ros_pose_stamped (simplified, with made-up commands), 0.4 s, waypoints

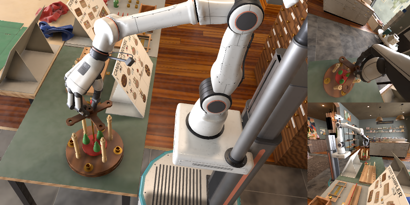R 520 133 295, -5 -1 -100, 64 77 -4, 15, tips 20 51 177, 31 91 177, 5 83 173, -14 57 93, -31 56 85. Base. Camera 286 770 1059, 1 -68 -74, -99 -10 9
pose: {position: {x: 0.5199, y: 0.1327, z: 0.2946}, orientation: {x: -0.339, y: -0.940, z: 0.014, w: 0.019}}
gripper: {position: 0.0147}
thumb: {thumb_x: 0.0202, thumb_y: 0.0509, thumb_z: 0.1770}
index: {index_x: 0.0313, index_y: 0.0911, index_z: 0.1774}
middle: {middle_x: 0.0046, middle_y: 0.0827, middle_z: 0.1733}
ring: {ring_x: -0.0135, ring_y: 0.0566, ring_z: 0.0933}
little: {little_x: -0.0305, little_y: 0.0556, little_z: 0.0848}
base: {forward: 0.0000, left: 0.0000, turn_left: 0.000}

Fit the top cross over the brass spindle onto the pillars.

pose: {position: {x: 0.5199, y: 0.1325, z: 0.2867}, orientation: {x: -0.339, y: -0.940, z: 0.014, w: 0.019}}
gripper: {position: 0.0000}
thumb: {thumb_x: 0.0209, thumb_y: 0.0597, thumb_z: 0.1747}
index: {index_x: 0.0306, index_y: 0.0862, index_z: 0.1761}
middle: {middle_x: 0.0050, middle_y: 0.0798, middle_z: 0.1721}
ring: {ring_x: -0.0136, ring_y: 0.0566, ring_z: 0.0933}
little: {little_x: -0.0301, little_y: 0.0549, little_z: 0.0840}
base: {forward: 0.0002, left: -0.0001, turn_left: 0.000}
